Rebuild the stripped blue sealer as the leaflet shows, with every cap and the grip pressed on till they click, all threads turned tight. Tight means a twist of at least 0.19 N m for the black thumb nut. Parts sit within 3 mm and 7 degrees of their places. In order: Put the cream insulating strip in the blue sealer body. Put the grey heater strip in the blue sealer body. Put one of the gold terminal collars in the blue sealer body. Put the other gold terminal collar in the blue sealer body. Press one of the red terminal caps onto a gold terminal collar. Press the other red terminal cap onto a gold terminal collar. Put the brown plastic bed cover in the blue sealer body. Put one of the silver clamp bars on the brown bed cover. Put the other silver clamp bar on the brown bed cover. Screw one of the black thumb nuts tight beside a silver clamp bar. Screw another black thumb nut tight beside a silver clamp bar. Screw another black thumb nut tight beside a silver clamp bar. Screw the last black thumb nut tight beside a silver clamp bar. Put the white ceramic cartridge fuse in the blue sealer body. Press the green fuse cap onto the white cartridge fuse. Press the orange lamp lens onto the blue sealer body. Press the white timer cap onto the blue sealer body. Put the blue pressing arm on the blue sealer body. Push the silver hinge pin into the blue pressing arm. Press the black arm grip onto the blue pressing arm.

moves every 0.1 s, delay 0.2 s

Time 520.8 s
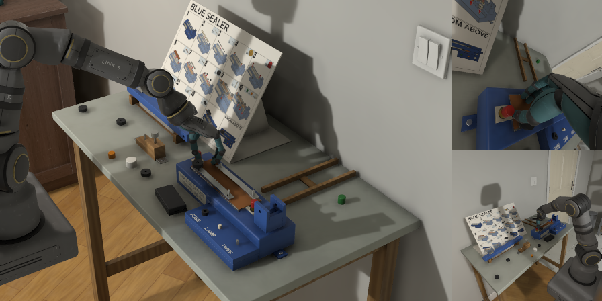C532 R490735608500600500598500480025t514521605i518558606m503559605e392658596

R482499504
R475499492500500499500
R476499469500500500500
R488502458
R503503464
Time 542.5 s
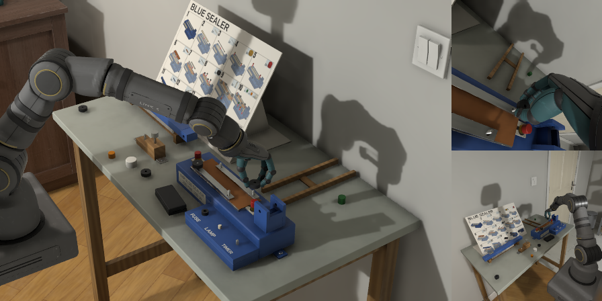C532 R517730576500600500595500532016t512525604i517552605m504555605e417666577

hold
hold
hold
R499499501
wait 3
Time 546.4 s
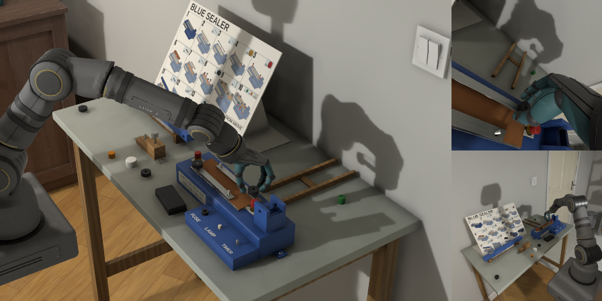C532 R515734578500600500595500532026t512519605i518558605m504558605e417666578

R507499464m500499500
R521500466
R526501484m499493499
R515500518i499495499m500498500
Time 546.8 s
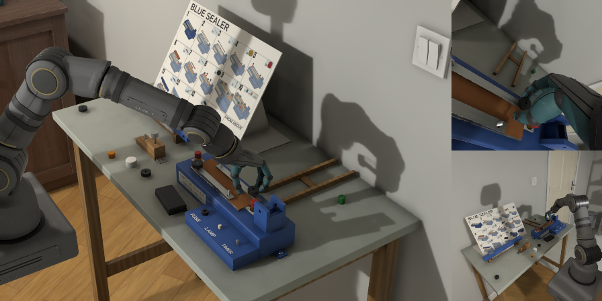C532 R515734574500600500595500532030t513520605i518563606m504562606e416665577

R498500541
R480500534
R473500516t507504500i500501500
R485500481t505505499i500501500
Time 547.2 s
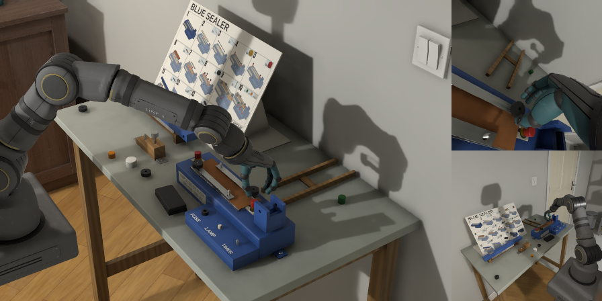C532 R517734580500600500595500532030t509516605i517558605m504558606e418666578

R503500459t502502500
R521500464
R526501484i500498500m499494498
R515500518t499500500
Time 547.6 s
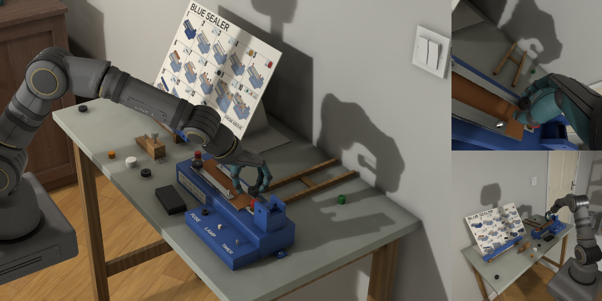C532 R516734572500600500595500532028t513520605i518563606m504560606e418666575

R498500541
R480500534
R473499516t507504500
R485500481t506506499
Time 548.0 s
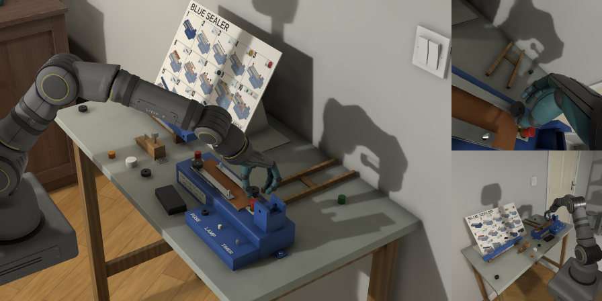C532 R518734578500600500595500532031t506514605i518558605m503558605e420668577

R503500459t502502500
R520500464
R526501484
R514500518
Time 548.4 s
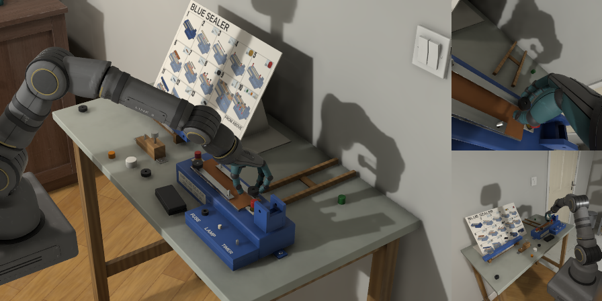C532 R516734572500600500595500532028t513520605i518562606m503560605e418666575

R498500542
R480500535
R473500516
R485500481t505505499
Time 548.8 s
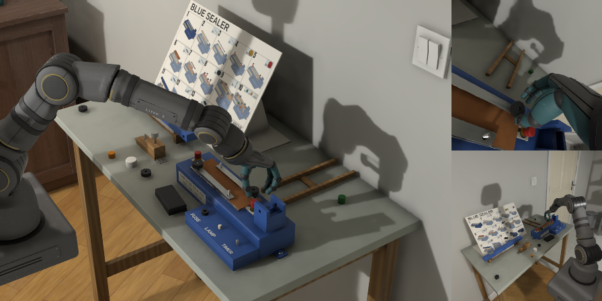C532 R518734578500600500595500532032t507514605i518559605m503558605e420668577

R503500458t501502499
R520500464
R526501484t499500500
R515500518e511508511
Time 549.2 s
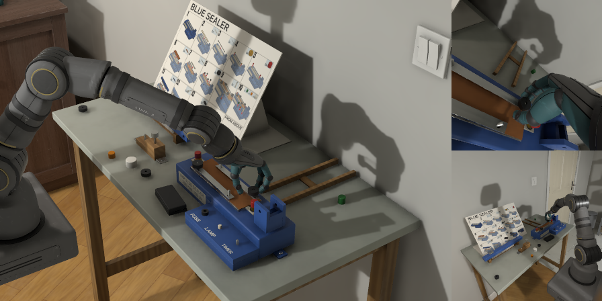C532 R515734574500600500595500532029t513521604i518563606m504561606e416665577

R498500542
R480500535
R473500516t507504500
R485500480t506506500
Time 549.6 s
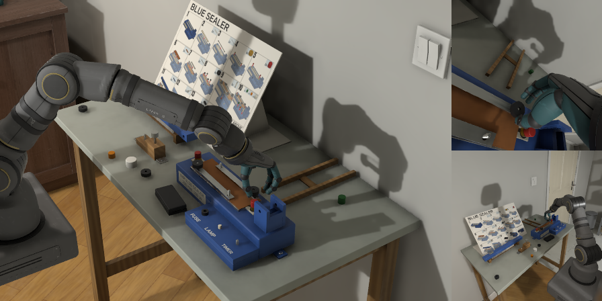C532 R517734580500600500595500532030t508515605i518559605m503558605e418667579

R503499458t502502500
R520500464
R526501484
R514500519
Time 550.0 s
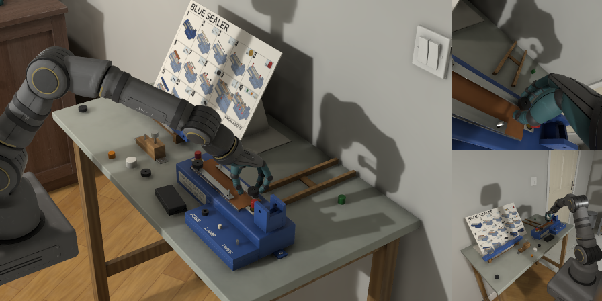C532 R516734572500600500595500532028t513520604i518562606m503560605e418666576

R498500542
R480500535
R473500516
R485500480
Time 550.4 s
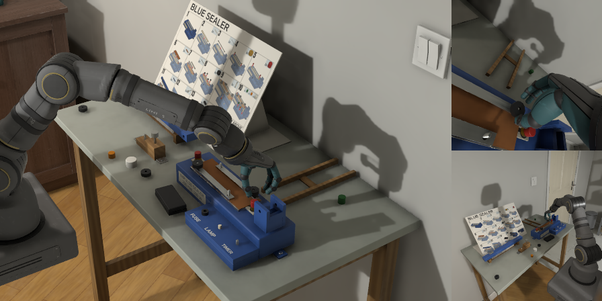C532 R518734578500600500595500532032t507514605i518559605m503558605e420668578

R503500458
R520500464
R526501484
R515500519
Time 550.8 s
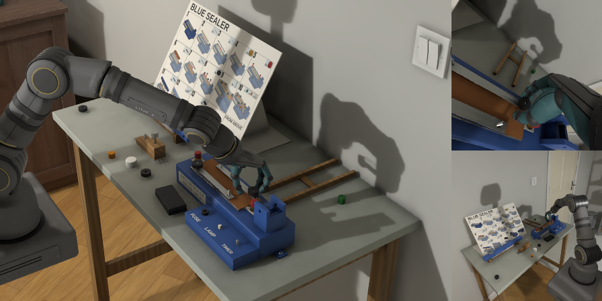C532 R515734574500600500595500532029t513520604i519563606m504561606e416665577

R498500542
R480500535
R473500516
R485500481t505506500
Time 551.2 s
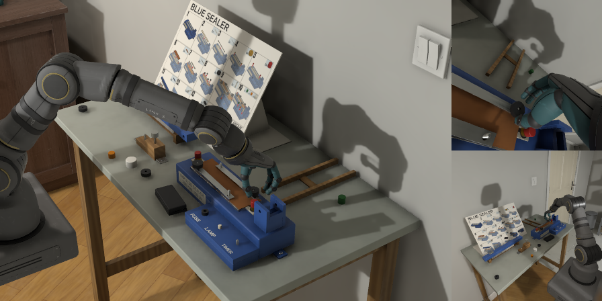C532 R518734578500600500595500532032t506514605i518559605m503558605e420668578

R503500458t501502500
R520500464m500499500
R526501484t499499500m500494499
R514500519m500498500
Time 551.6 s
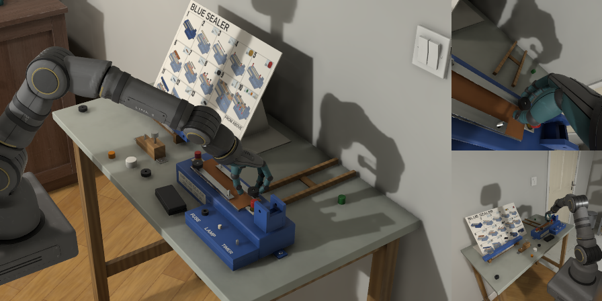C532 R516734572500600500595500532028t513521605i518562606m503560605e418666576

R499500542
R492500538
R494500527t507505500
R499500510t507508499m500501500
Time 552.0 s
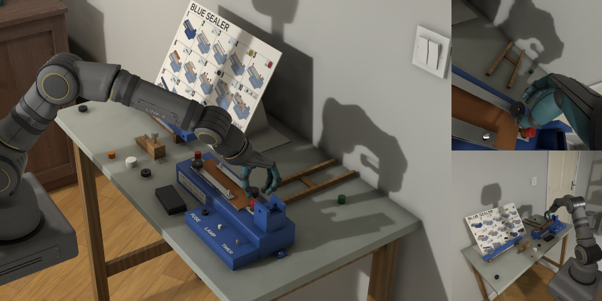C532 R518735578500600500595500532032t506513605i518559605m504558605e420668578

Rt502503500
hold
hold
R488500496
R479499489
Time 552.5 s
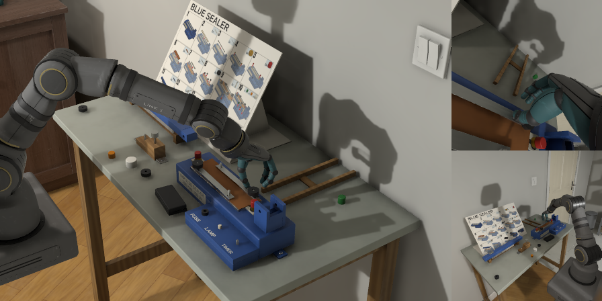C532 R517735583500600500595500532025t514521605i518559605m503559605e419667580

R486499471
R503499457t499499500
R521501464
R526501484m499493499
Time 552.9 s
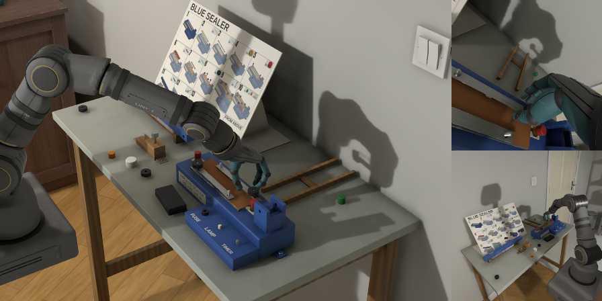C532 R513734578500600500595500532028t513521605i518559605m504564606e416665577

R515501519m500497499
R498500542m500499500
R480500535
R473499516t507504500
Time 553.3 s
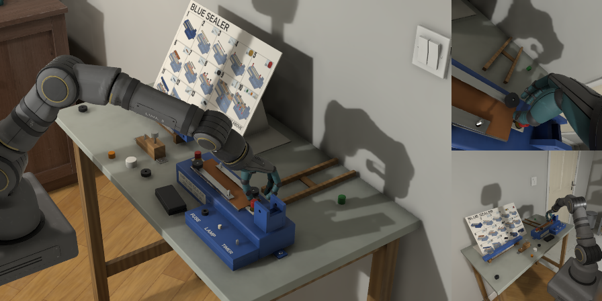C532 R520734573500600500595500532026t513520605i518559605m503558605e421669576

R485500481t505506499
R503500459t501502500e507505489
R520501464
R526501484m499494498
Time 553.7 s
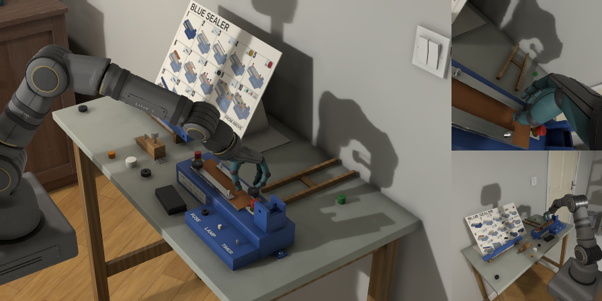C532 R513734579500600500595500532027t513519605i518559605m504560606e415664578

R515500518m500498499
R498500541
R480500535
R473500516t507504500
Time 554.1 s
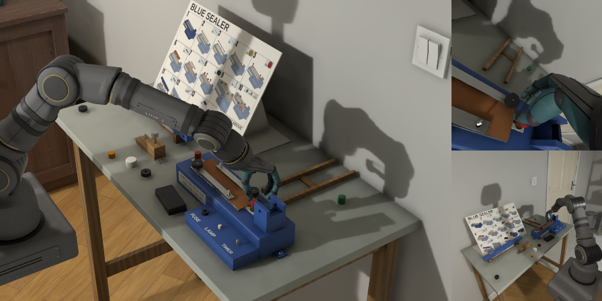C532 R520735573500600500595500532026t513520605i518559605m503558605e421669577

R485500481t505506499
R503500459t501502499
R520500464m500499500
R526501484m499494499
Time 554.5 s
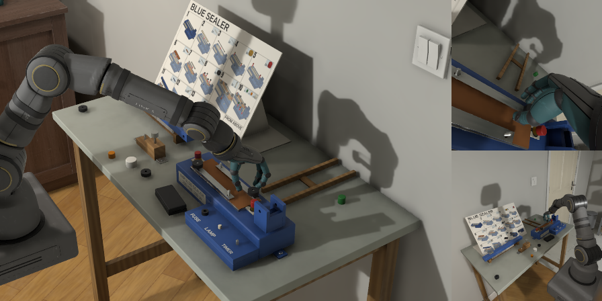C532 R513735579500600500595500532027t513520605i518559605m504560605e415664579

R514500518
R498500541m500499500
R480500535
R473500516t507504501m500501500
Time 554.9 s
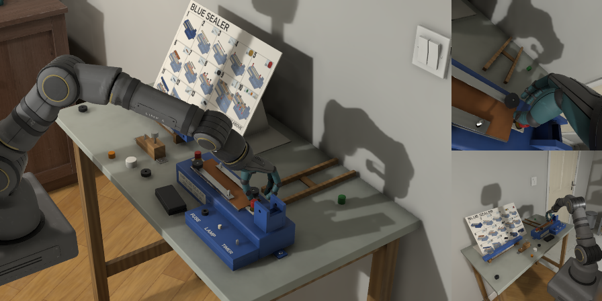C532 R520735574500600500595500532027t510519604i518559605m503558605e420668578

R485500481
R503499459
R520500464t500501500
R526501484t499500500m500493499
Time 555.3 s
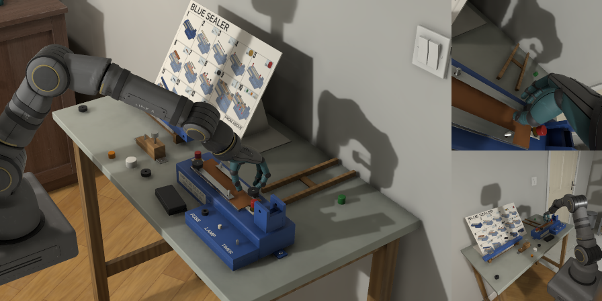C532 R513735579500600500595500532027t513520605i518559605m504560606e415664579

R515501518m500498499
R498500541m500499500
R480500535
R473499516t507504500
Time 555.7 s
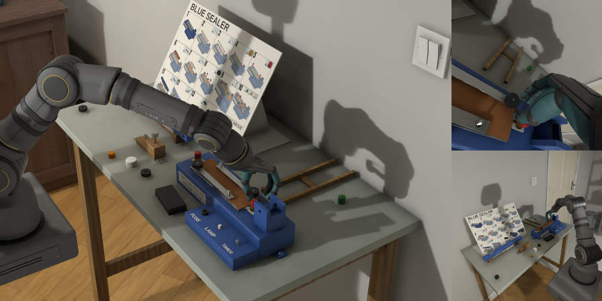C532 R520735574500600500595500532027t510519605i518559605m504558605e420668578

R485500482t506506499
R503499459t502502500
R520500464
R526501483
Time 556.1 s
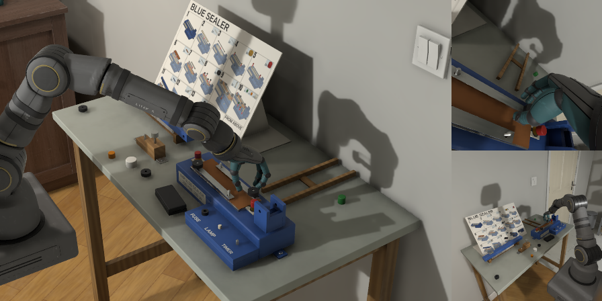C532 R513735579500600500595500532027t513520605i518559605m504560606e415664579

R515501518
R499500541
R487499532
R486499514
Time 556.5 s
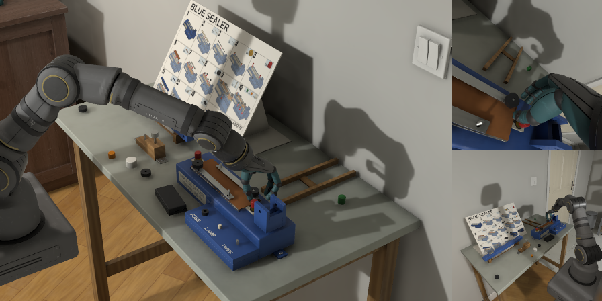C532 R520735573500600500595500532026t513520605i518559605m503558605e421669577

R493500494t507507499
R499500484t502503499
R502500487t500501500
Rt499499500
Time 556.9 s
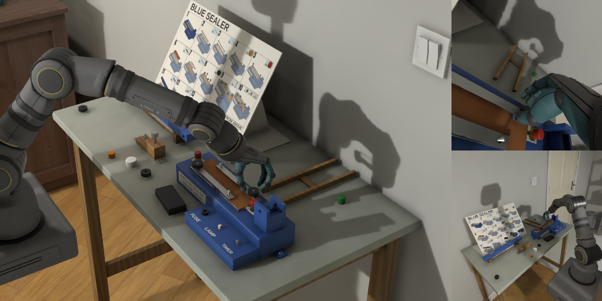C532 R516735579500600500595500532025t513520605i518559605m503558605e418666579

hold
hold
Rt500503500i500497500m500497500
Rt500505500i500495500m500495500
Rt500505500i500495500m500495500
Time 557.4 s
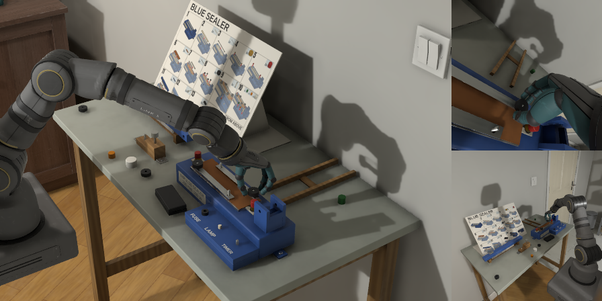C532 R516735576500600500595500532026t513520604i518559605m503558605e418666578

Rt500499500i500494500m500495500
Rt500506499i500496499m500498499
Rt501517494i499490496m500495497
Rt503528489i499484493m500492496
Rt503529488i499482493m501491496
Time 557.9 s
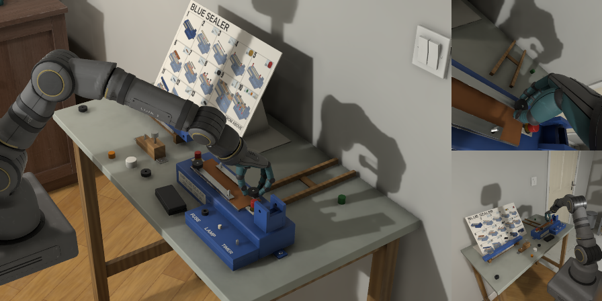C532 R516735576500600500595500532019t513522605i518554606m503554606e418666578

Ri499482493m501490496
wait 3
R501499499500505500500
R501499499500510500500
R501499499500516500500e496498515
R501500499500520500500
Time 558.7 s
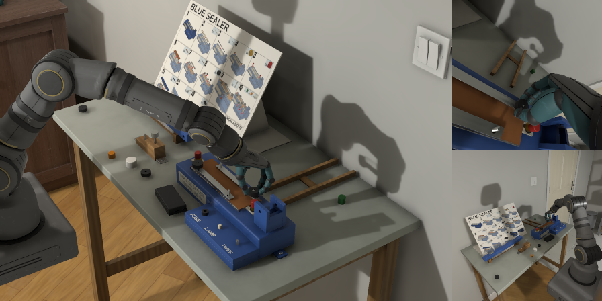C532 R516735576500600500595500531016t513524604i517553605m504554605e418666578

R500500499500523500500
R500500498500524500500
R500500498500524500500
R500500498500524500500
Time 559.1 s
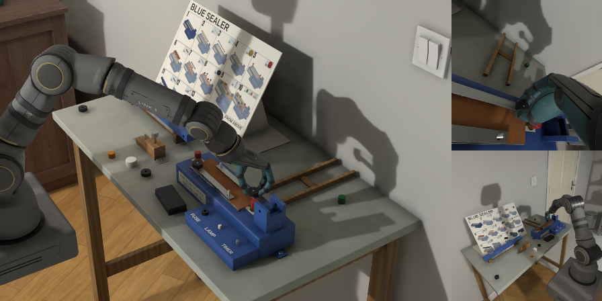C532 R516735577500600500600500507016t510524604i517553605m504555605e416666585

R500500498500525500500
R500500498499524500500t508528488m500488495
R500499498499523500500
R500499498499521500500
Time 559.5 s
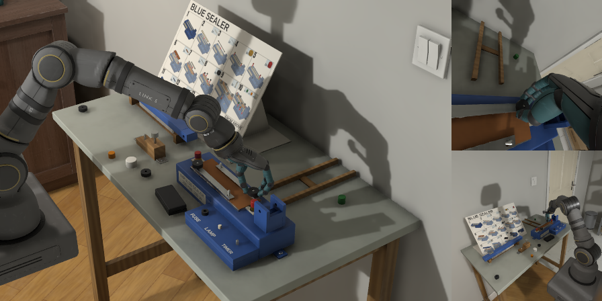C532 R516735577500600501598500480016t509525604i517553605m504555605e416667593

R500499498500519500500
R500499498500516500500
R499499498500513500500t510528488
R499499497499509500500
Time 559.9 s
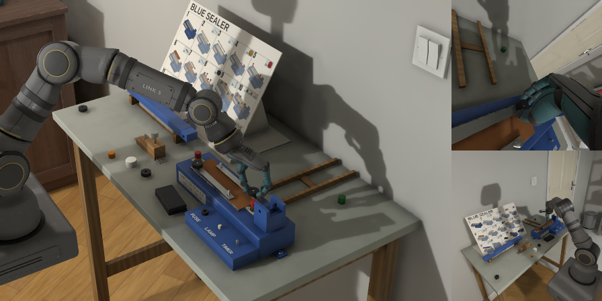C532 R517735577500600500592500460016t509525604i518553605m503555605e416669598

R499499497500507500500
R499499498500506500500
R499499498500506501500t512528488
R499499498500506501500
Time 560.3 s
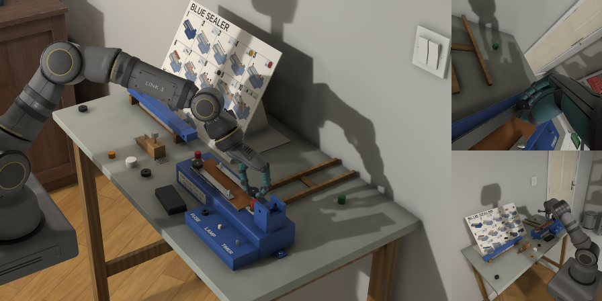C532 R517735577501600500586499449016t509525604i518553605m503555605e417671602

R499499498500506501500
R499499498500506500500
R499499498500506500500
R499499498500506500500
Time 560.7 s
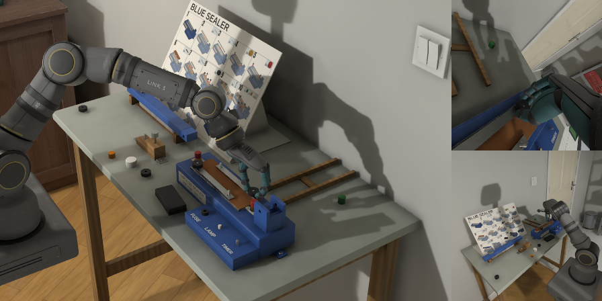C532 R517735577500600500583500444016t510525604i518553605m503555605e417672603

R499499498500506500500
R499500498500506500500
R498500498500509501500
R498499498500512501500
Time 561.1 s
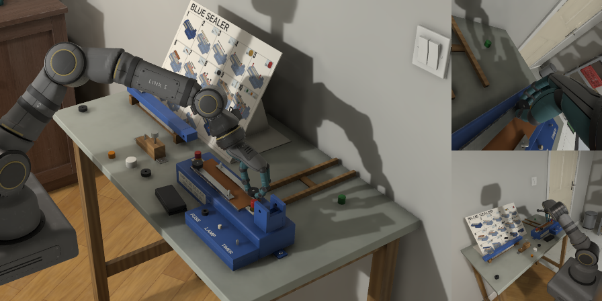C532 R517735577501600500580500440016t511525604i518552605m503555605e418674604

R499499498499514501500t511528487
R498500498499515500500
R498500498500513500500
R498499498500510500500
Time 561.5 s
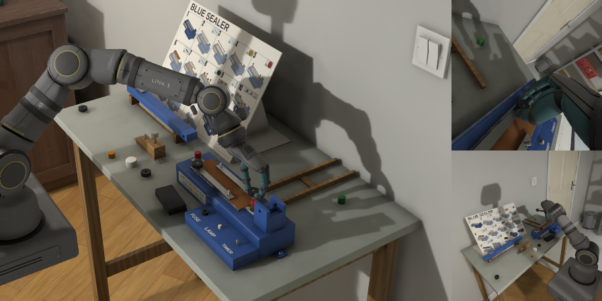C532 R517735577500600500572500431016t511525604i518553605m503555605e419676607

R498499498500507501500
R498499498500506501500
R498500498500506501500
R498500498500506500500
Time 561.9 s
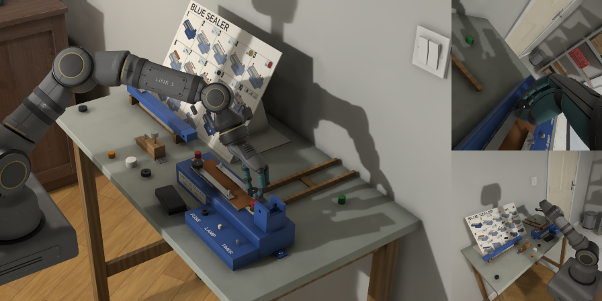C532 R517735577500600500564500423016t512525604i518553605m503555605e421679609

R498500498500506500500
R498499498500506501500
R498499498500507501500
R498499498500507501500
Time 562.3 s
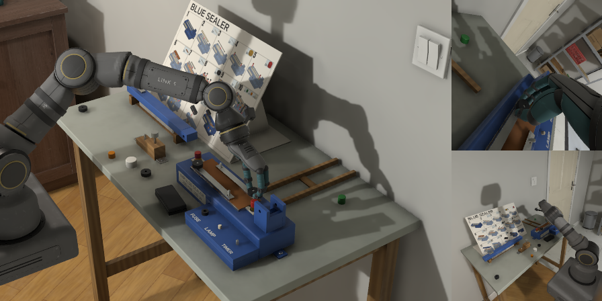C532 R517735576501600500560500420016t512525604i518553605m503555605e421680609

R498500498500506500500
R498500498500506500500t511528488
R498499498500506500500
R498499498500507501500
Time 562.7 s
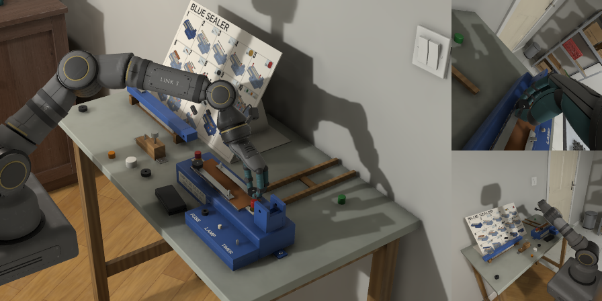C532 R517735576500600500555500416016t512525604i518553605m503555605e423681609

R500499499500500500500
hold
R499499500
hold
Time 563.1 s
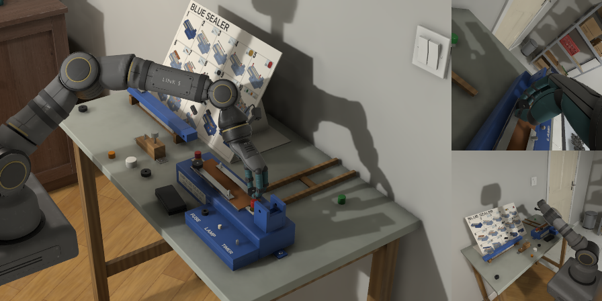C532 R517735576500600500551500414016t512524604i518552605m503555605e423683610

hold
Rt510526489i499485494m501489495
Rt505512497i499493498m500495498
Rt500499500i500501500m500501500
Rt500499500
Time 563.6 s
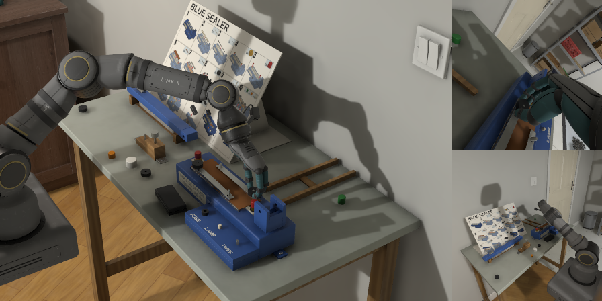C532 R517735576501600500553500415016t512524604i518552605m503555605e423682610

Rt501498500i500501500m500501500
Rt501498500i500502500m500501500
Rt501496500i499503500m500503500
Rt500493500i499508500m500507500
Rt500495500i499508500m501505500
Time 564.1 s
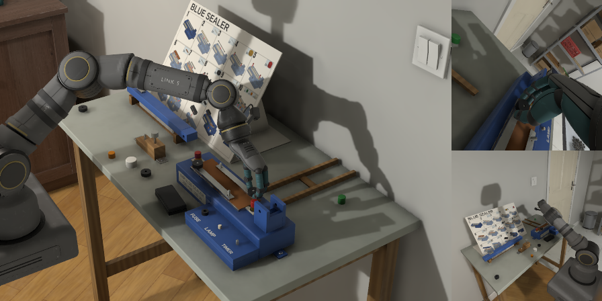C532 R517735576501600500552500415022t512522604i518556605m503557606e423682610

Ri500504500
Rt501499500
hold
hold
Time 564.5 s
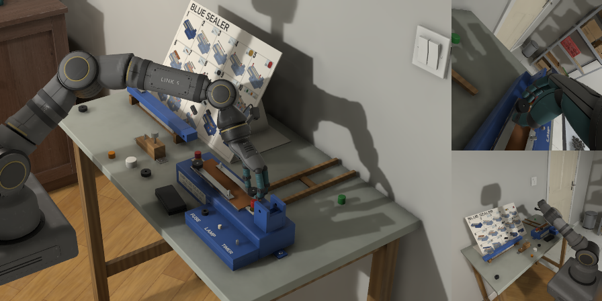C532 R517735576501600500552500415034t513516604i518563605m504563606e423682610

R500490499500499500500
R499480501500498500500
R495473508500494500500
R491472516500489500500
R487478523500483500500
R484484527500480500500
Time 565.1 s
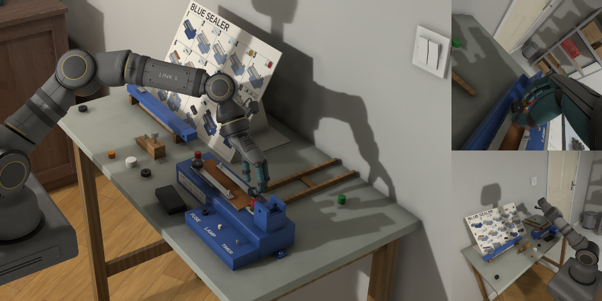C532 R516730577501600500554499416034t513516604i518563605m504563606e422680609

R481491531500478500500
R479495535500477500500
R476498539500477500500
R474499542500477501500
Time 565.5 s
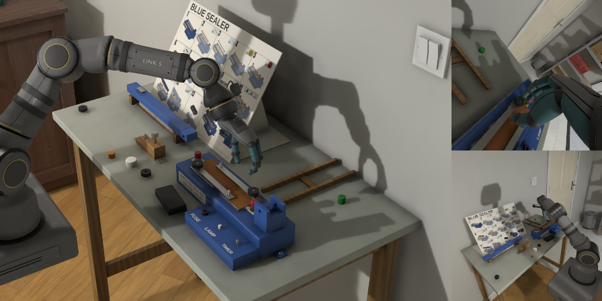C532 R511723586501600500571499430034t513516604i518563605m504563606e412672609

R473499545500477501500
R473499545500477501500
R473500546500477500500
R472500545500477500500
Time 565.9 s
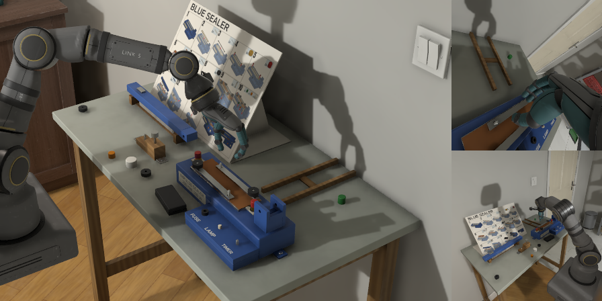C532 R502723600501600500588499452034t513516604i518563605m504563606e400665607

R472500546500477500500
R472500545500477501500
R471500544501477501500
R470500543501477501500
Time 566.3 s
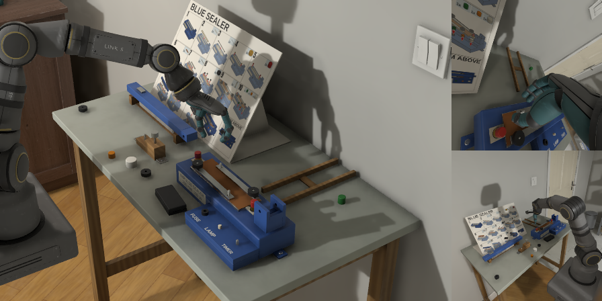C532 R493723615501600500597499477034t513516604i518563605m504563606e391660601

R469500543500477501500
R469500542500477500500
R468499541500477500500
R466500540500477500500
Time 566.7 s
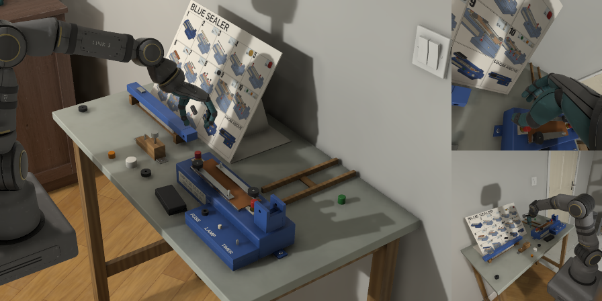C532 R482723631501600500600499505034t513516604i518563605m504563606e387657594

R466499539500477501500
R465500538500477501500
R464500537501477501500
R463500537501477500500
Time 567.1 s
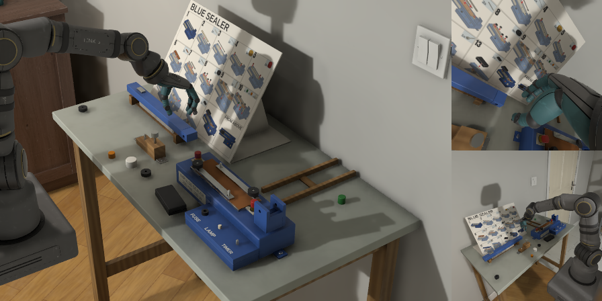C532 R471723645501600500595499532034t513516604i518563605m504563606e386655588

R462500536501477500500
R461499535500477500500
R460499534500478501500
R459499534500477501500
